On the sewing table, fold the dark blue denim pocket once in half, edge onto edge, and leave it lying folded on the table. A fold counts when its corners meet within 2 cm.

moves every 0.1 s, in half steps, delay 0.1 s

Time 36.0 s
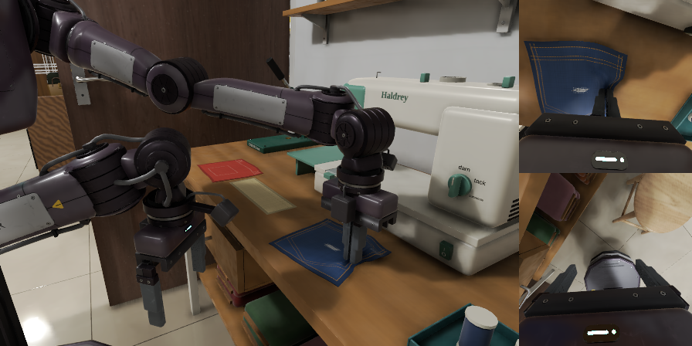C519 R470586350500600500470500405110e387554323 L539581366502600496560495420003e461515406

L491464508472500479500
L488458511471500478500
L485460514468500478500
L484464512468500478500
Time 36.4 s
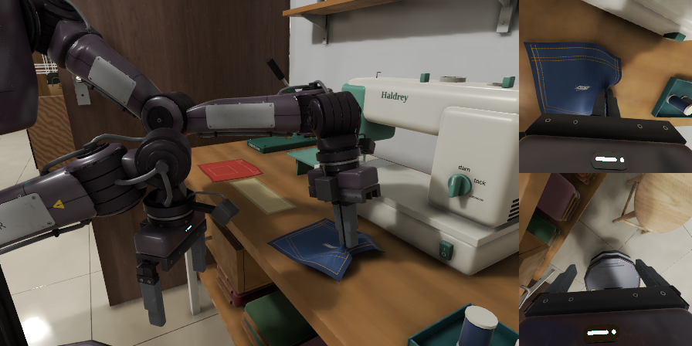C519 R470585350500600500470500405110e387554323 L537574368519595474557468424003e452531412

L485466514470500477500e450552503
L484468518470500477500e444550490
L481474521468500478500e444544493
L481482521471500478500
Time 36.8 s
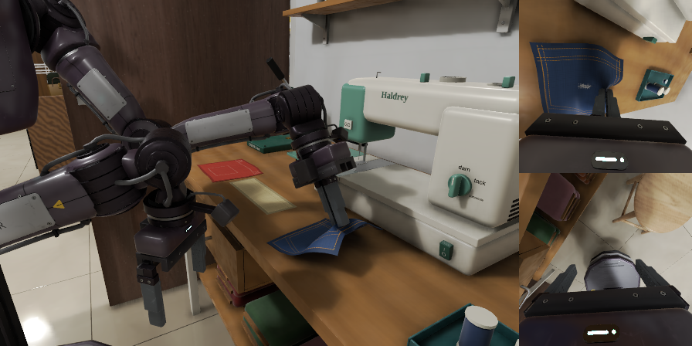C519 R470586350500600500470500405110e387554323 L534567372534581453549442435003e440543411

L482488522471500478500
L480496522470500477500e447538525
L480504522470500477500
L481514521472500479500
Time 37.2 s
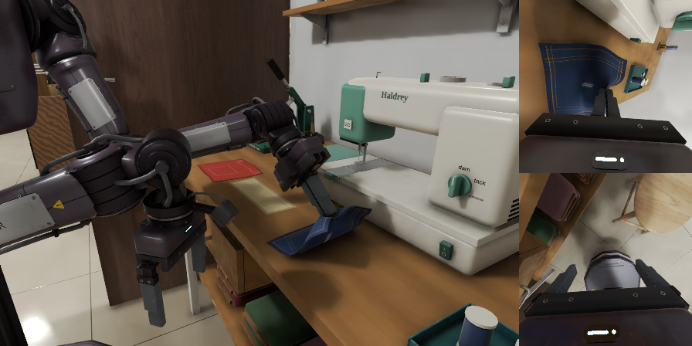C519 R470586350500600500470500405110e387555323 L530567377547562437537421451003e427551415

L485524517482500487500
L490524512490500493500
L494512505
hold
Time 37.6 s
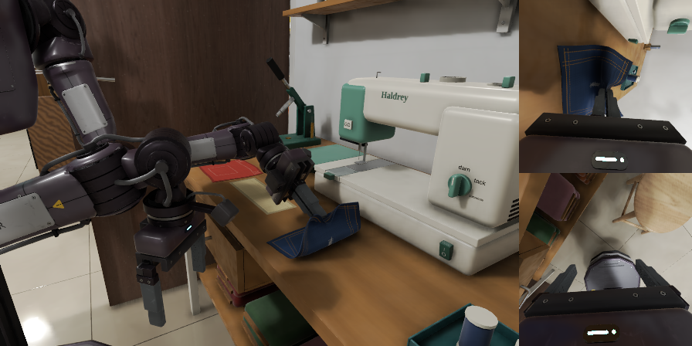C519 R470586350500600500470500405110e387554323 L528571380551552431531415459003e421554416

hold
hold
hold
L494496497
hold
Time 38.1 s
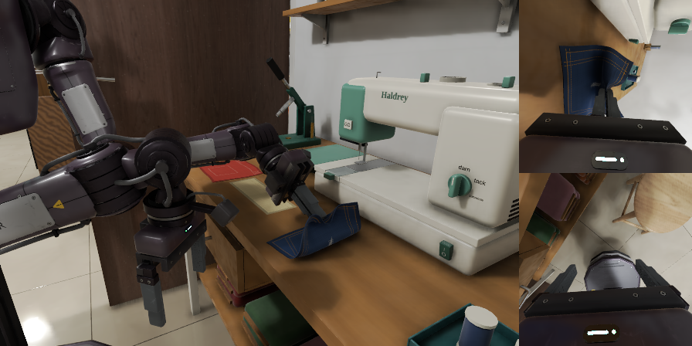C519 R470586350500600500470500405110e387554323 L528571380551552431532415459003e421554416

hold
hold
L488508511
L478520526
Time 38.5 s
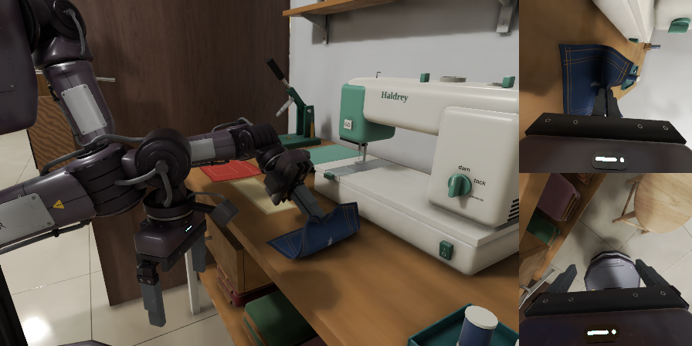C519 R470586350500600500470500405110e387554323 L527572381551552431532415459003e420554416

L472530532500500497500
L475532529
L484520515
L493504504500500500517
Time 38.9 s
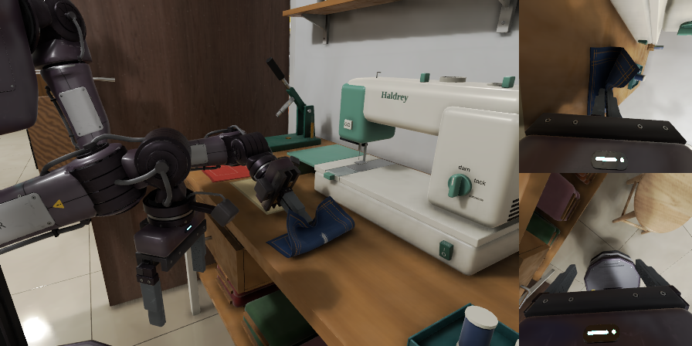C519 R470586350500600500470500405110e387554323 L522578387551551431531414459003e415556419

L496492501
L496486501e501500513
L497488503
hold
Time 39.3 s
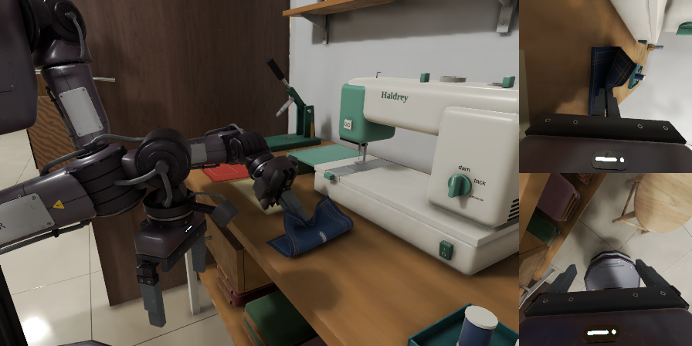C519 R470586350500600500470500405110e387554323 L522576387551552431531414459011e415556421

hold
hold
hold
hold
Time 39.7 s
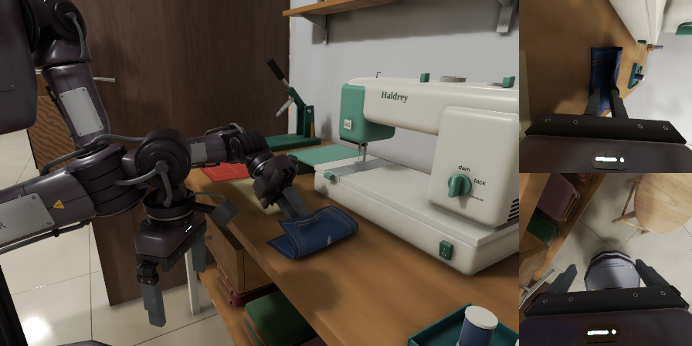C519 R470586350500600500470500405110e387554323 L522576387551551431531414459020e415556421

L491494508e497502517
L482488519e489504538
L474480530e484502553
L469472537501500501500e483500566
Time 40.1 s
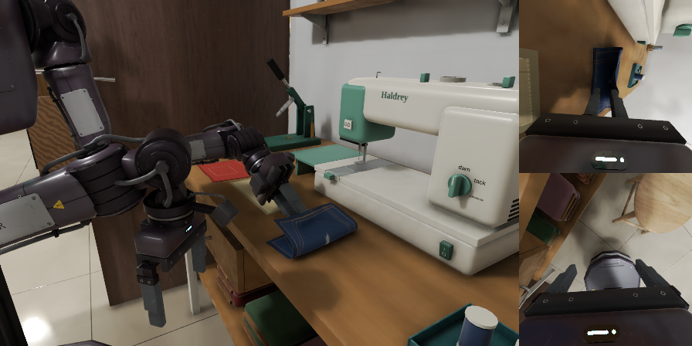C519 R470586350500600500470500405110e387554323 L519574392552552432531414459020e412557428

L468464539504500502500e487496576
L469456537506500503540e495488579
L474446530508500506540e509478582
L480440522510502507540e523470583
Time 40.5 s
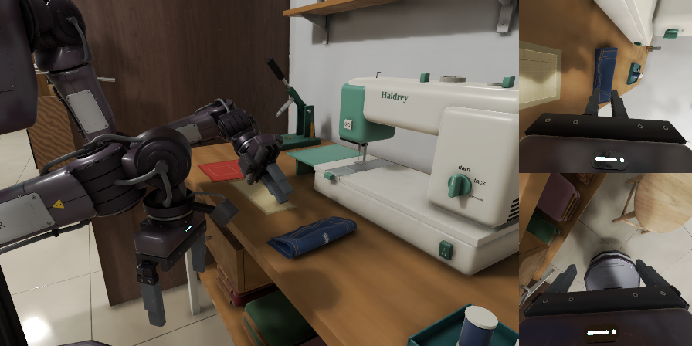C519 R470586350500600500470500405110e387554323 L513565400550556434534417455020e410554445

L487446512508502506540e531468570
L493458507505500506540e530470555
L496474501504500504540e520480530
L497490500501500501540
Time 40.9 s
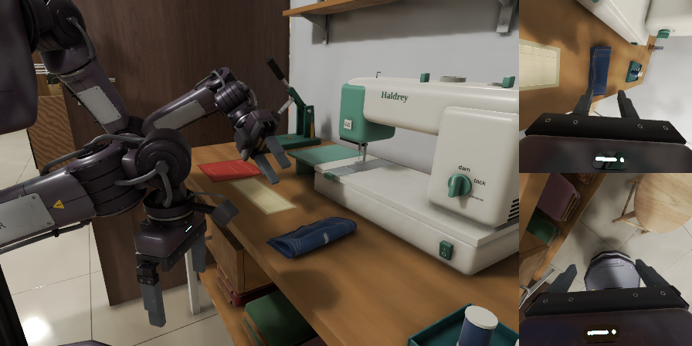C519 R470586350500600500470500405110e387554323 L511556402547562437537421451059e416548457

L499498499500500500540
L499498499500500500540
L499498499500500500538
L497498500
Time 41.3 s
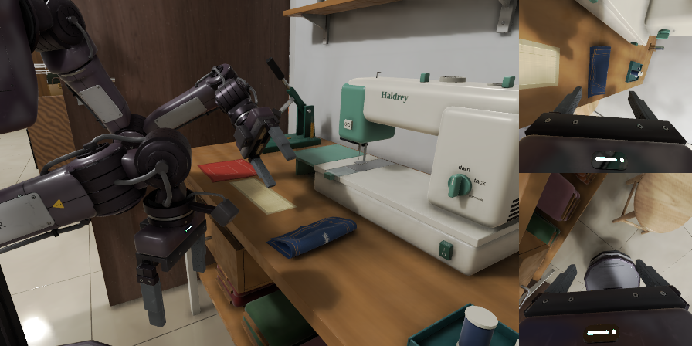C519 R470586350500600500470500405110e387554323 L511556402547562437537421451101e416548457

hold
hold
hold
hold
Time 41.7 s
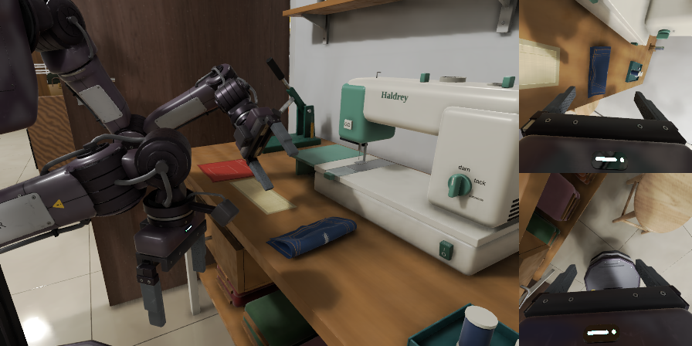C519 R470586350500600500470500405110e387554323 L511556402547562437537421451110e416548457

hold
hold
hold
hold
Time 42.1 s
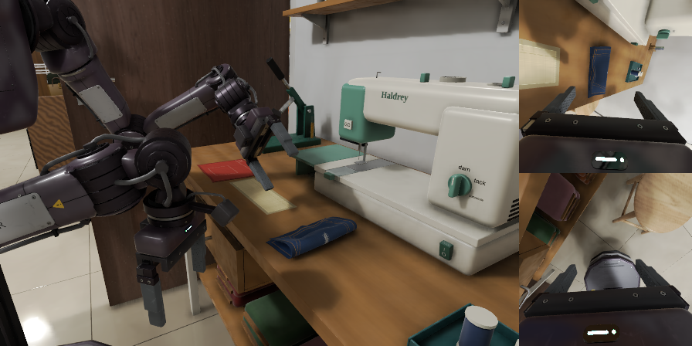C519 R470586350500600500470500405110e387554323 L511556402547562437537421451110e416548457

done
